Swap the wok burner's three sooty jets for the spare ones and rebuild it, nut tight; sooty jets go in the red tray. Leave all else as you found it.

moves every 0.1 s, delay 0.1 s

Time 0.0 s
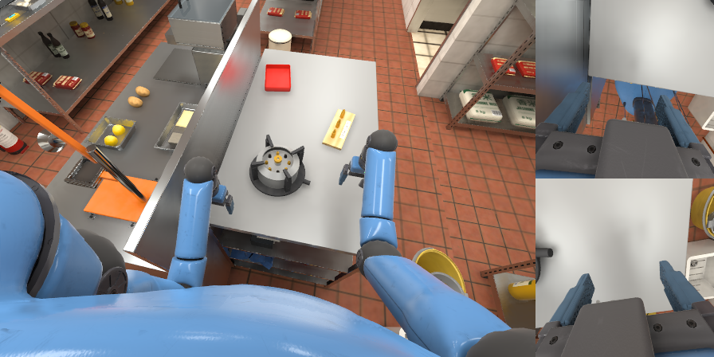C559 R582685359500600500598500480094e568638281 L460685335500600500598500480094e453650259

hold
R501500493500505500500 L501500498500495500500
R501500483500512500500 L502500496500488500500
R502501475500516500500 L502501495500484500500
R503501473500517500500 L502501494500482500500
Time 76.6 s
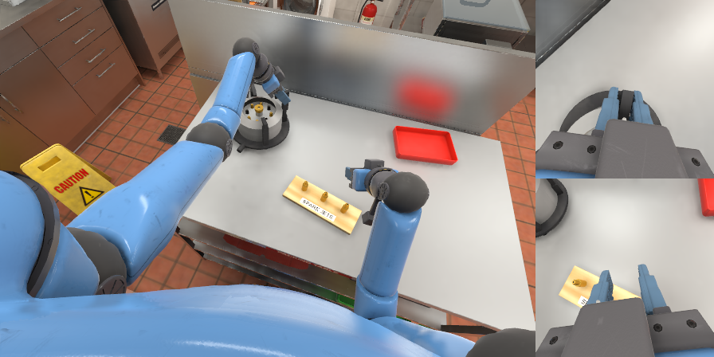C559 R562637345499576565600500502038e559649252 L520641423554583515526500403020e470602337

R458501533492495500500 L481475493500489500500
R458500533492495500500 L469481487500486499500
R457500533492495500500 L460490482500484499500
R457500533492495500500 L455497479500483500500
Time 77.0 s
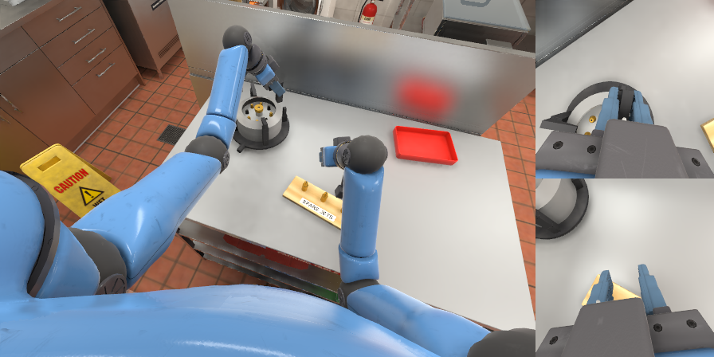C559 R543638359495583555600500509038e553643272 L509631419551582525544500410020e465614330

R458500533492495499500 L453502478499483500500
R459500533492495499500 L452505478499483500500
R459500533492496499500 L453506479500483500500
R459500533493496499500 L453506479500482500500
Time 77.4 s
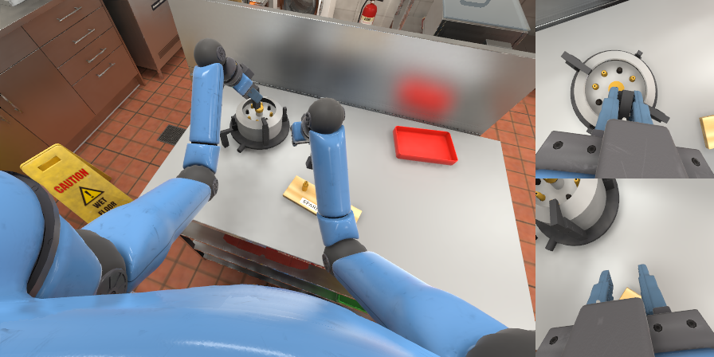C559 R525638374493590543599500516038e544632289 L489632410543582537566500425020e457627318

R459500533493495499500 L452507478499482500500
R460501532493495499500 L451508478500482500500
R467500527494496499500 L452510478500482500500
R476500520496497499500 L453514479499482500500
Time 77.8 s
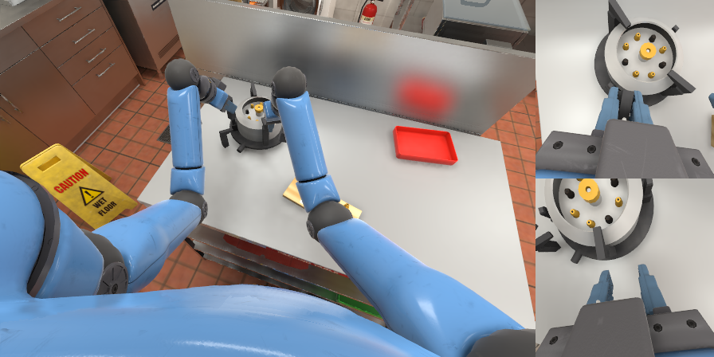C559 R507639388493595532597500523038e534616303 L468636400531582548584500446020e451636306

R487500512498498500500 L457520480500483500500
R496500504 L461526482500483501500
L471533486500483501500
L483539492500484500500
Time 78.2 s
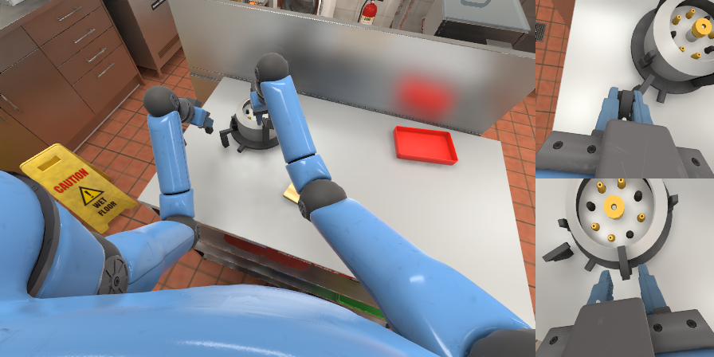C559 R501639393493596528597500525038e533611306 L449646392517582554595500470020e449643293

L491538497500486500500
L496533499500489500500
L499523500500493500500
L500513500
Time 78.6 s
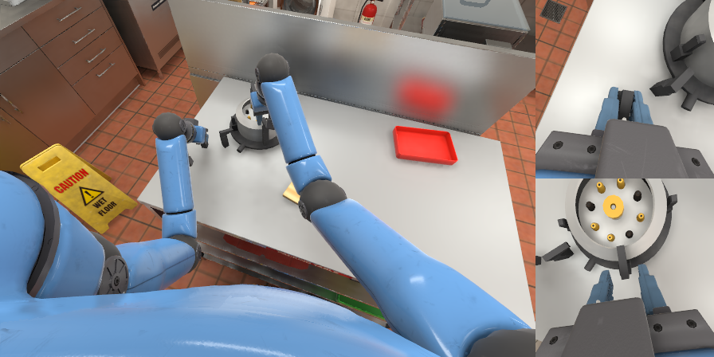C559 R501639393493596529597500525038e532612306 L446662390507582556599499488020e450646285

R500499500 L501505499500499500500
hold
hold
hold
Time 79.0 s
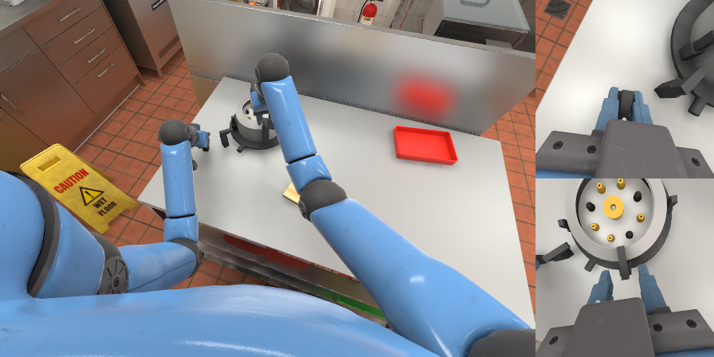C559 R501639393493596529597500525038e532611307 L446663391506582557600500490020e451646284

L500501500
hold
R501499499
hold
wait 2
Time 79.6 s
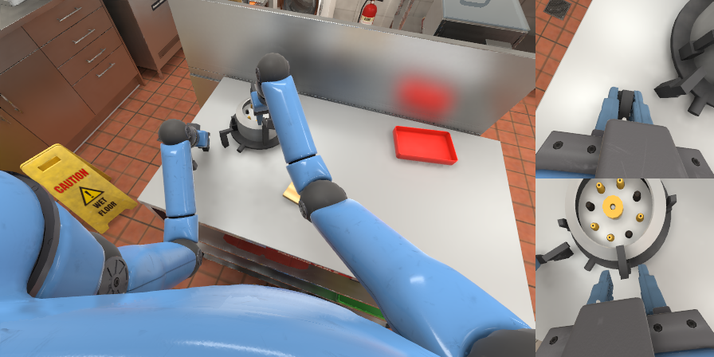C559 R502638393493595529597500525038e533612306 L446663391506582557600500490020e450646284

R498509501
R497518501
R498522501
R500521501
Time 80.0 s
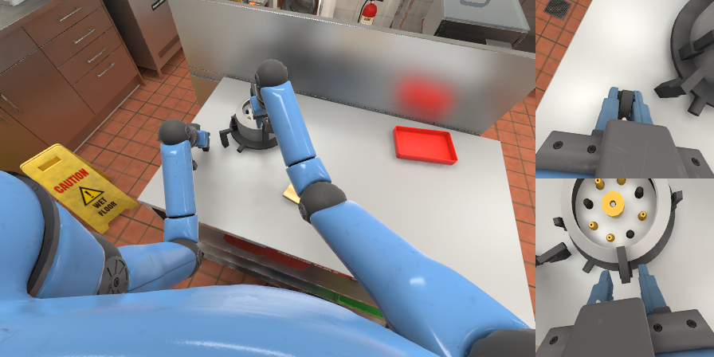C559 R501645393493596529597500525038e533613305 L446663391506582557600500490020e451646284

R500517500
R500512499
R500506500
R500502500
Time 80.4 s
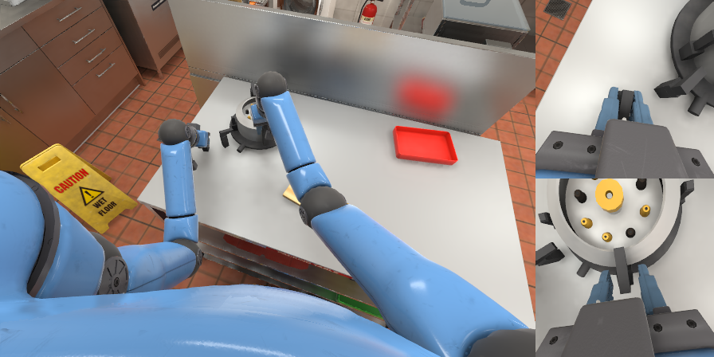C559 R501651393493596529597500525038e533615304 L446663391506582557600500490020e450646284

hold
hold
L500499500
hold
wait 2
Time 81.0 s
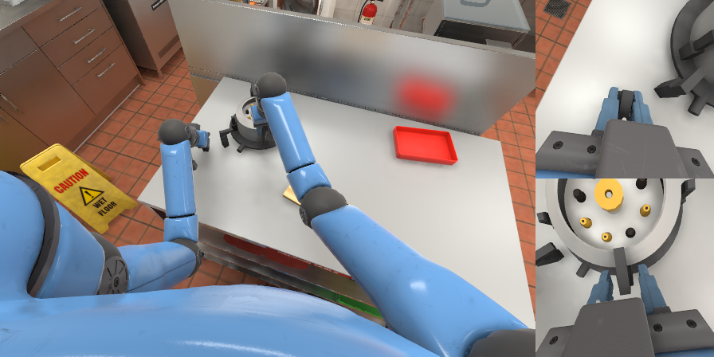C559 R501651393493596529597500525038e533615304 L446663390506582556600500490020e451646284

R500499500500501500472 L500500500500500500518
hold
hold
hold
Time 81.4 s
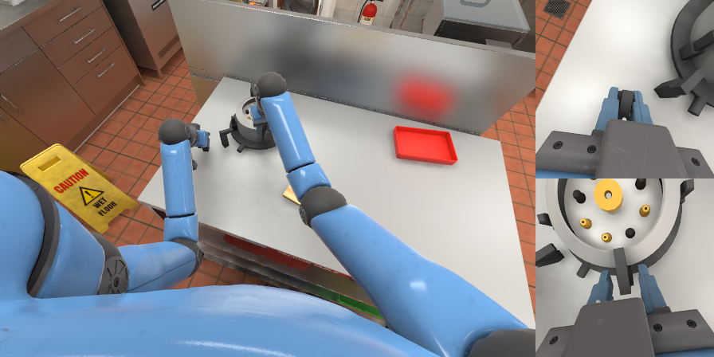C559 R501651393493596529597500524033e533615304 L446663391506582556600500490021e450646285

hold
hold
L500499500
R500492499 L500492499
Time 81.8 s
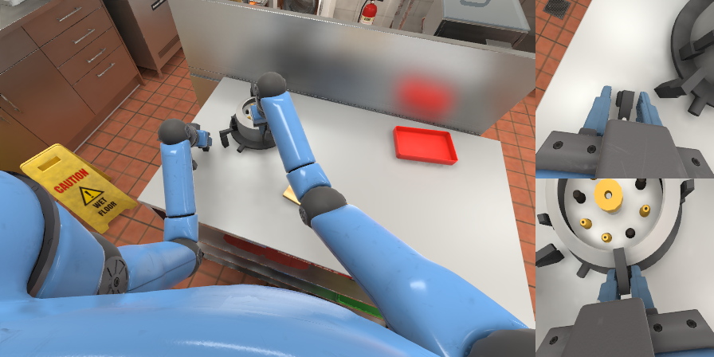C559 R501651393493596529597500524020e533615304 L446663391506582556600500490038e450646285

R501483499 L501482499
R501477499 L501473500500499500500
R501477499 L501468501500498500500
R503478498500498500500 L506465507500496500500
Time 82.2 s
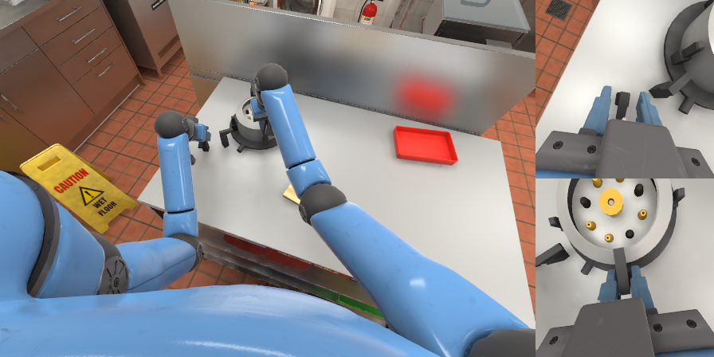C559 R501642393493596529597500524020e533613305 L446653391505582556600500492038e450645289

R507480496500496500500 L513464515500495500500
R514489492500494500500 L522469524500494500500
R521502489499493500500 L528478533500493500500
R527516487500492500500 L532485538500493500500
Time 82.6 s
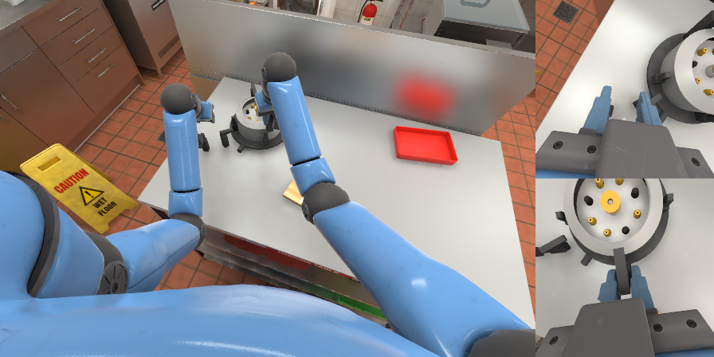C559 R507638390491596528595500532020e536615305 L455640401500582557600499501038e454638303

R529527486500490500500 L534490539500494500500
R523536488500489500500 L534494538500494500500
R514541491500489500500 L533496538500493500500
R506538494500490500500 L533497539501493500500
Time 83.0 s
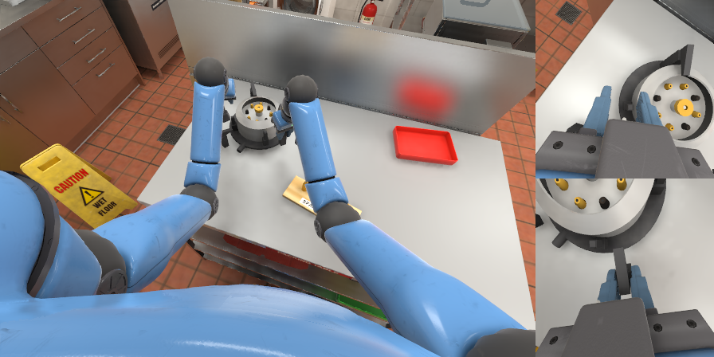C559 R517653385486596526588500547020e543625297 L469637419494583556599500511038e462628318

R501530498500493500500 L533497540501494500500
R500519500500496500500 L533498539501494500500
R500510499 L532499537500494500500
R500503499 L526503529500495500500
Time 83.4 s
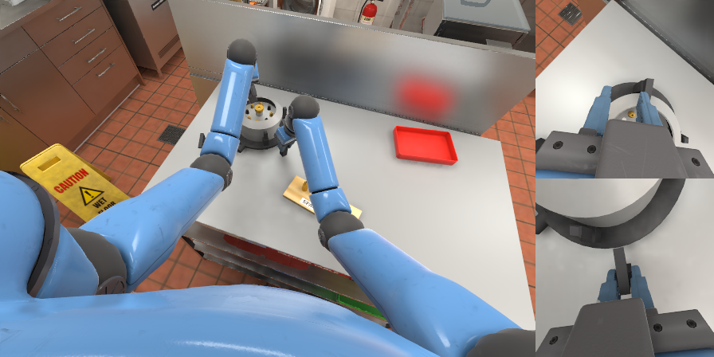C559 R517663384484596524585500553020e545628295 L484636436488583555598500521038e472612330

R500501499 L517507520501496500500
L509507510
L502503504
hold
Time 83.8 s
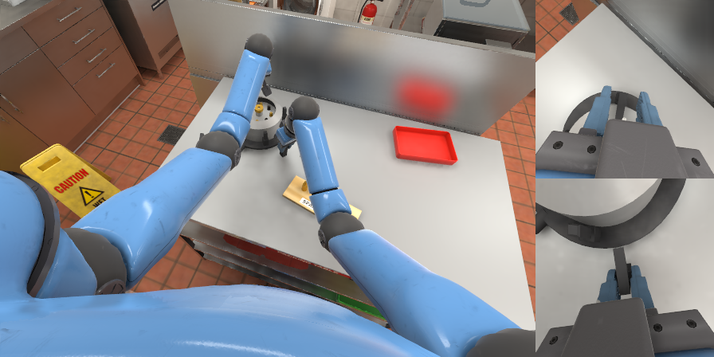C559 R517663384484596525585500553020e545628295 L489638442486582555597500525038e475605334

hold
hold
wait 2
L499500500
hold
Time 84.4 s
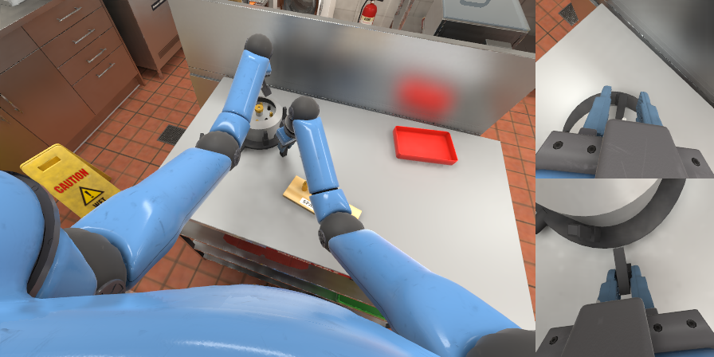C559 R517663384484596525585500553020e545628295 L489638442486582555597500524038e475605334

hold
hold
L499509500
L499518501500499500500
L499522500
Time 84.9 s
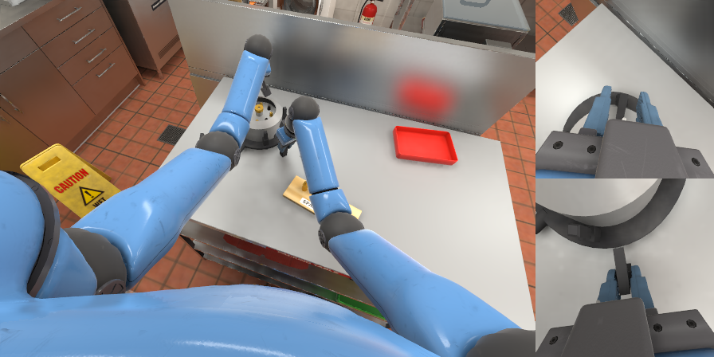C559 R517663384484596525585500553020e545628295 L488641442486582555597500525038e475606334

L500521500
L500518500
L500513500
L500507499
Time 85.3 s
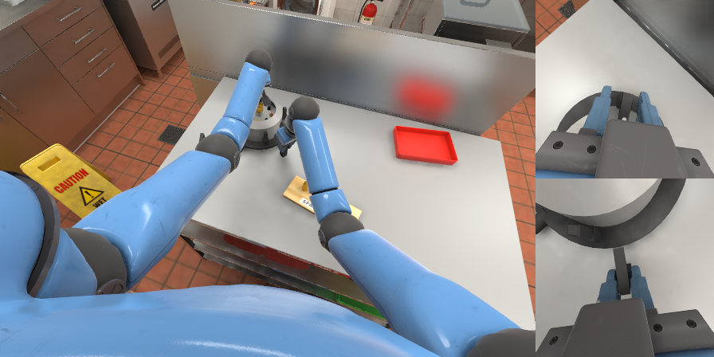C559 R517663384484596525585500553020e545628295 L488650442486582555597500525038e475607333

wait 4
R500499500500500500500
hold
hold
hold
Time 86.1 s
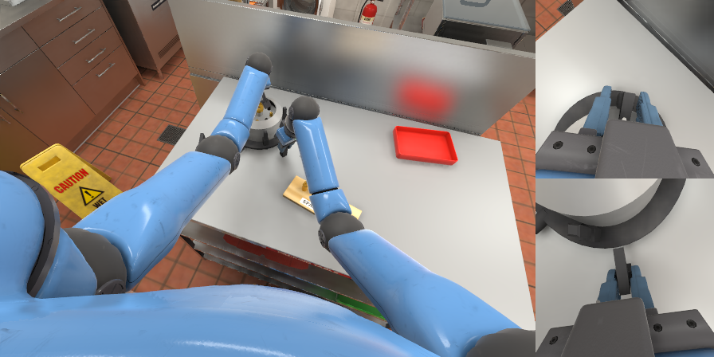C559 R517663384484596525585500553020e545628295 L488651442486582555597500525038e475607333

R500500500500500500518 L500499500500500500473
hold
L500500500
hold
hold
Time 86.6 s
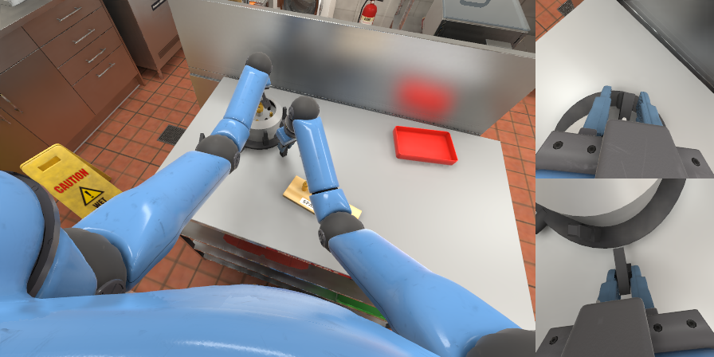C559 R517663384484596525585500553031e545628295 L488651442486582555597500525034e475607333

hold
hold
hold
R500496499 L499496499
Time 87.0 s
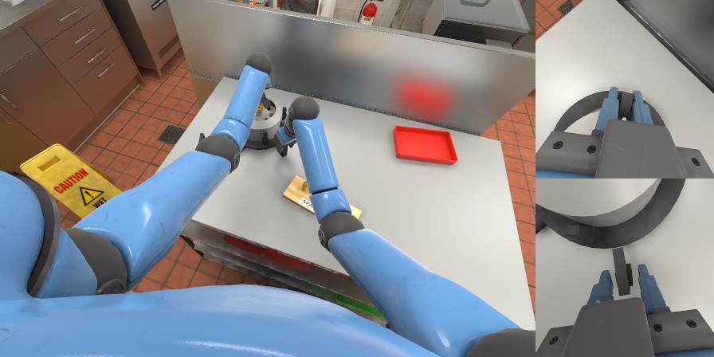C559 R517663384484596525585500553038e545628295 L488651442486582555597500525020e475607333

R500486499 L499486499
R498476500501498500500 L499477500
R496470502503495502500 L499474500
R490468505505492504500 L496477499
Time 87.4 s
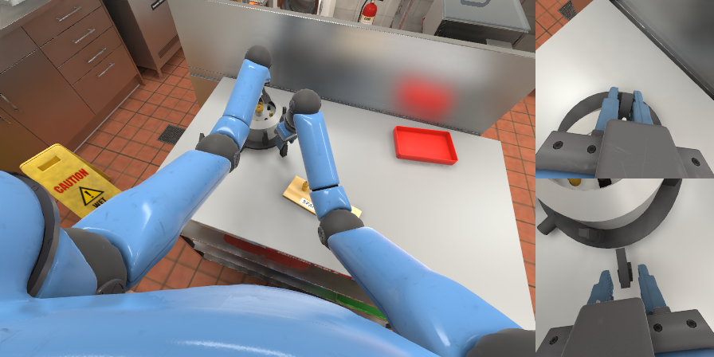C559 R516654385482595526583500556038e545626296 L488643442486583555597500525020e475606334

R479470512507489505500 L488485499500501500500
R468475518508486506500 L479497499500503500500
R460483522508485507500 L466510499500505500500
R456489524508485508500 L457518499500505500500
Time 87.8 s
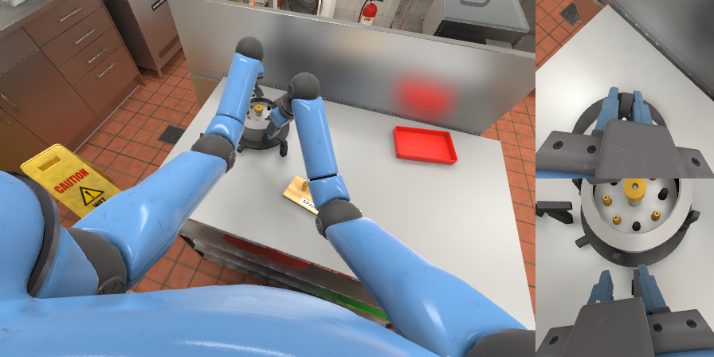C559 R504644392468589531570500572038e542620302 L479642442488583555598500521020e469609333

R455493524507485509500 L453521499500505500500
R459494522506487509500 L452523499500506500500
R468495517505490507500 L454524498501506500500
R479497511504493505500 L460525498501505500500
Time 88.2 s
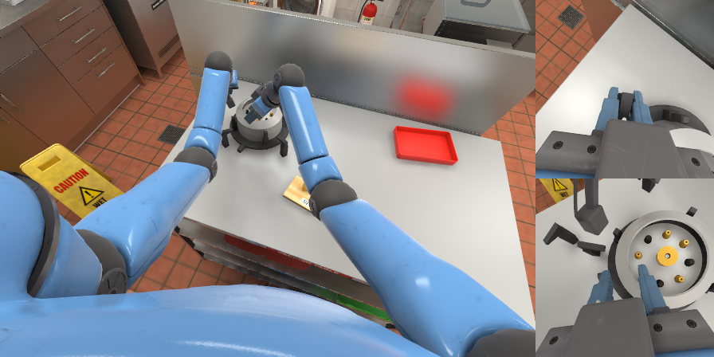C559 R486641402451582531554501584038e538611308 L458652441493583556599500513020e458616329

R490498504502496503500 L472526498500504500500
R498499500 L484523498500503500500
L494516499
L499508499
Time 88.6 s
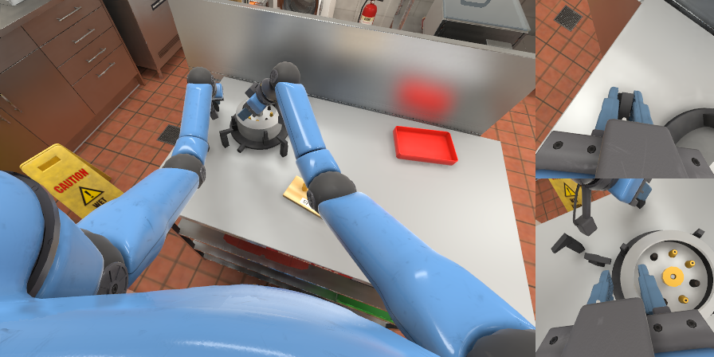C559 R484641403448580530551501586038e537609310 L450663441496582556600500508020e453618328

L500502499
hold
hold
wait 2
R499500500
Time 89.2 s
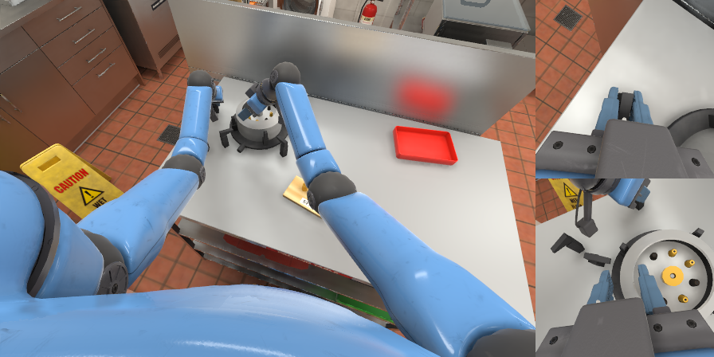C559 R484641403448580530551501586038e537609310 L450663441496582556600500508020e453618328

hold
L500499500500501500500
hold
hold
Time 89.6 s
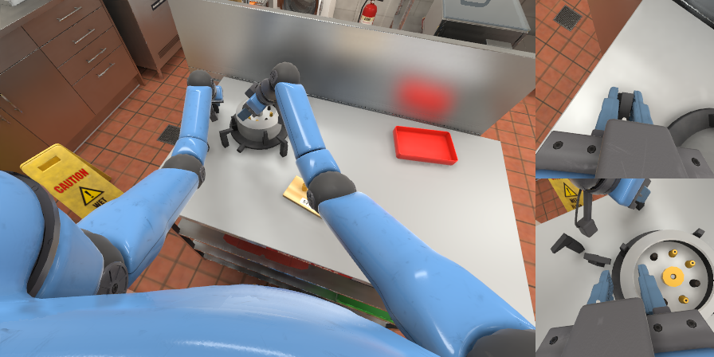C559 R483641403448580530551501586038e537609310 L449663441496582556600500507020e453618328

R500507499501500500500
R501516499
R501521499501499500500
R500520500
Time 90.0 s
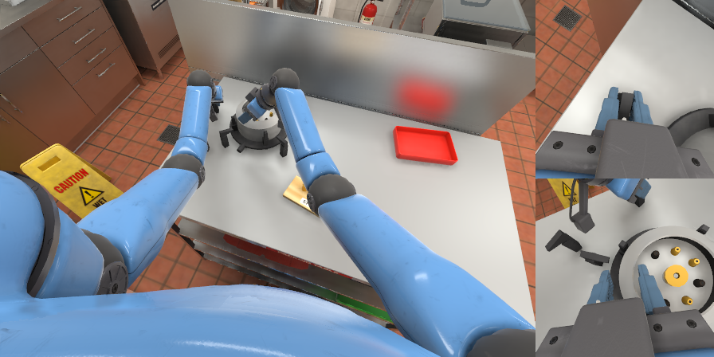C559 R484647403448579531551500586038e537611309 L449663441496582556600500507020e453618328

R500516499
R500510499
R500505499
hold
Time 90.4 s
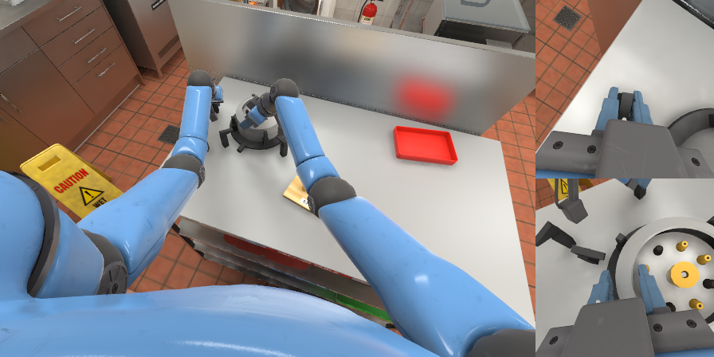C559 R484652403448579531551499586038e537611308 L449663441496582556600500507020e453618328

hold
R500500500
hold
hold
R500499499500500500483 L500500499500500500524
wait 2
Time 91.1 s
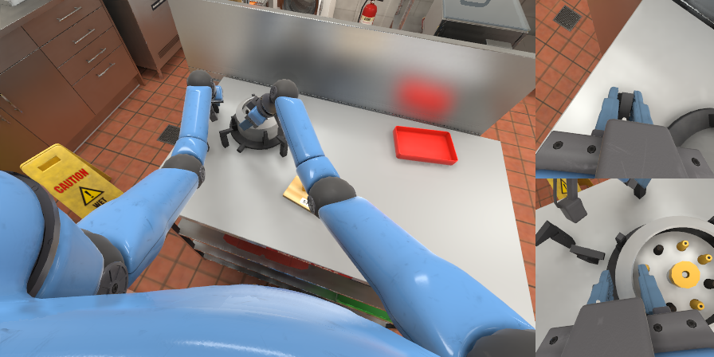C559 R483652403448579531551499586038e537611308 L449663441496582557600500507020e453618328

hold
hold
hold
R500498500 L500498500
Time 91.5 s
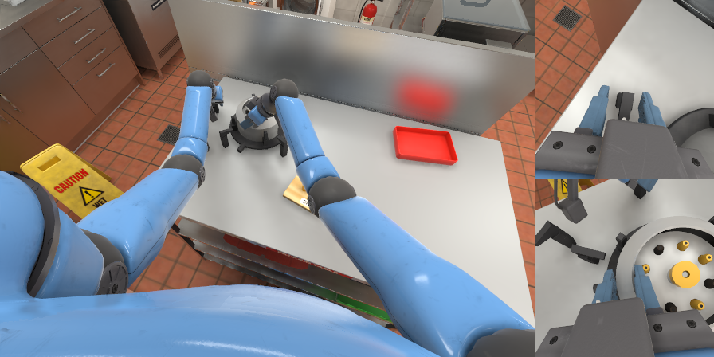C559 R483652403447579531551500586028e537611308 L449664441496582556600500507044e453618328

R500490500 L500488500
R500480500 L501478500
R500473501 L502475499499505500500
R499472500 L503477498498511500500
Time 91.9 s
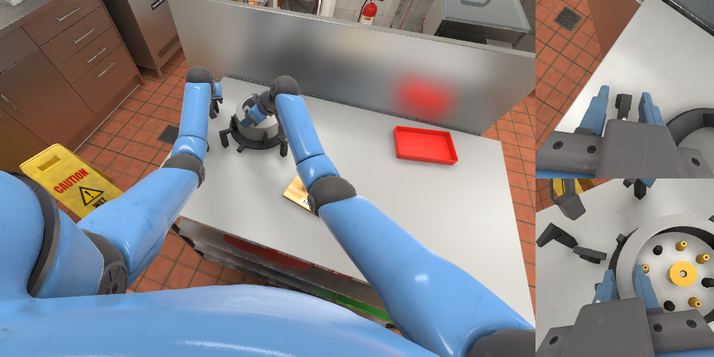C559 R484648402448580530551501586028e537610309 L450658441497583556600500506044e452617328

R499472500 L504480497497515500500
R500471500 L506482496497518500500
R502471500501502500500 L508483496497519501500
R505471501501504500500 L509483495497519501500
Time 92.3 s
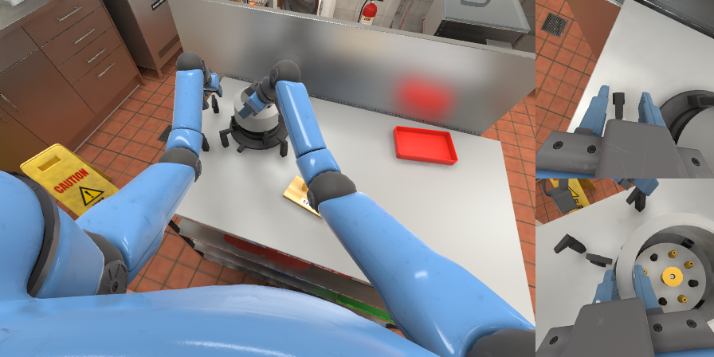C559 R484636402448580530551501586027e537608310 L452649440510585552598500482044e450613331

R513473504502507500500 L511484494496519501500
R524476507502510499500 L512484493497519501500
R537485511501512499500 L513485493497519501500
R547494514501514500500 L513486493497518502500
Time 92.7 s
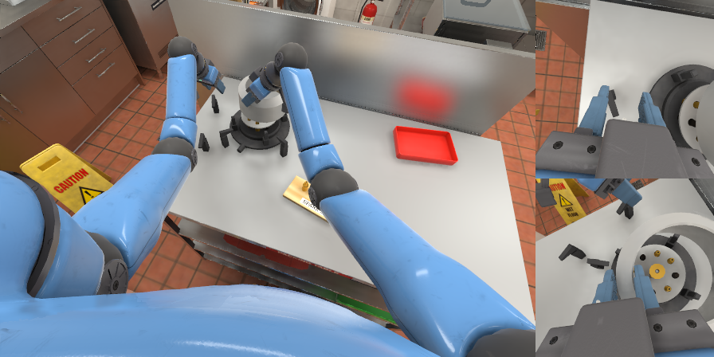C559 R491626405452580537562500579027e540608311 L457643437522588543589500454044e449608335

R551502516501515500500 L513486492497518502500
R552505516501515500500 L514487492497519502500
R552509515501515500500 L514487492497519502500
R550513514501516499500 L513487491497519502500
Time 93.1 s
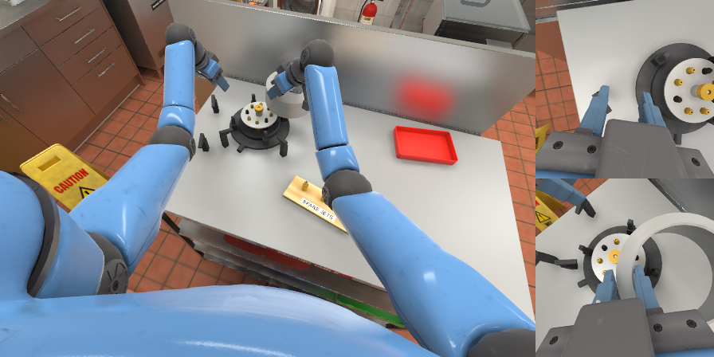C559 R514628412461579547578501562027e549611311 L463637434530590531572500431044e449601339

R545520513502516499500 L513487491498518503500
R539528511502515499500 L513488491498518503500
R527538507501515499500 L513489491498519503500
R515542504500515499500 L513488491499519503500
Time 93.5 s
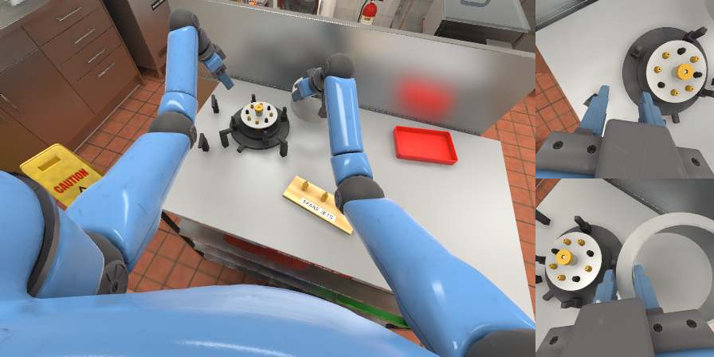C559 R533639418474579556591501542027e554615308 L469632431533592519550500413044e451594342

R505540500500512499500 L513488491499518503500
R501529499501509499500 L512489492499517502500
R499515498 L507492495499511501500
R499502499501501498500
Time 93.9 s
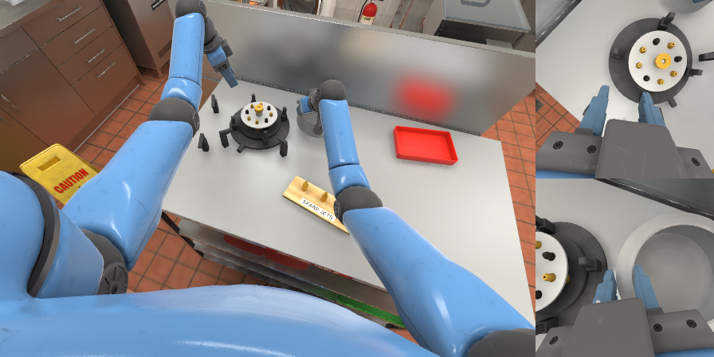C559 R535655419483579559597501526027e553618305 L474627428533594509525500403044e454588344

hold
R500498499
hold
hold
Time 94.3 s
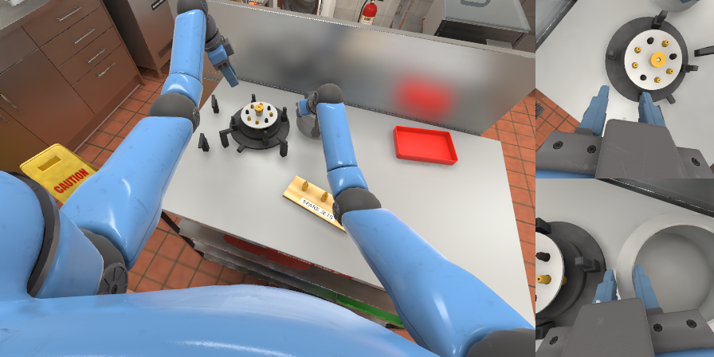C559 R535655419484579559597501526027e552618305 L474627428533594508524500403044e454588345

L500499498
R500497498501500498500
hold
hold
hold
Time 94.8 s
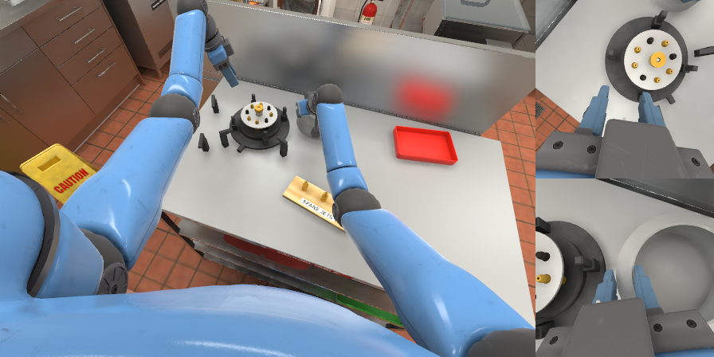C559 R535655419484579559597500526027e552619305 L474627427533594508524500403044e454588345

R501502499 L506494496500508502500
R501504499 L511489492500516503500
R501503499500501499500 L513487491500519504500
L513489492500519504500
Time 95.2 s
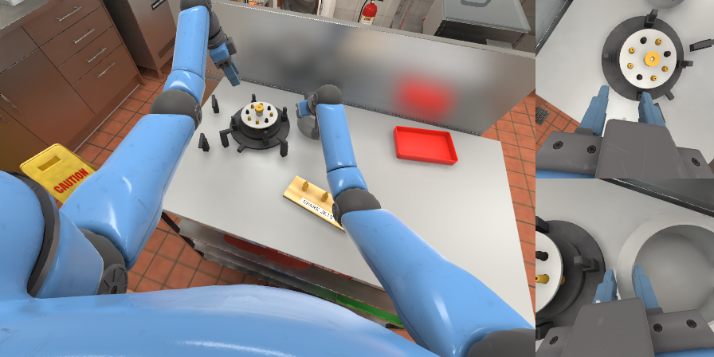C559 R535656419485579559597499525027e552618305 L477624426531595503508500400044e457584346

L514489492500519503500
L513490492500518503500
L512490493500518504500
L513490493501519503500
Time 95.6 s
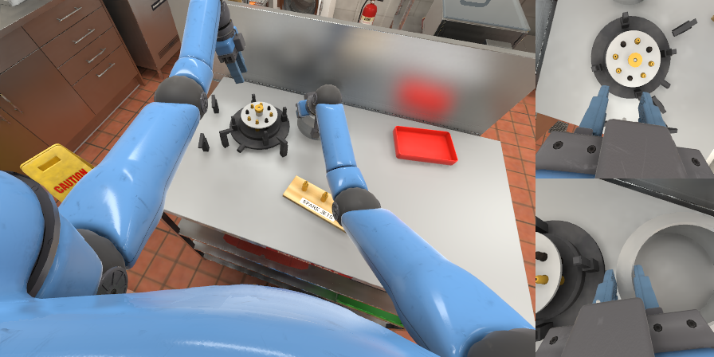C559 R535656419485579559597500525027e552618305 L483620422526597495480500402044e462577347

L514491492501519503500
L515493492501519503500
L515495492502518503500
L515498492502518503500
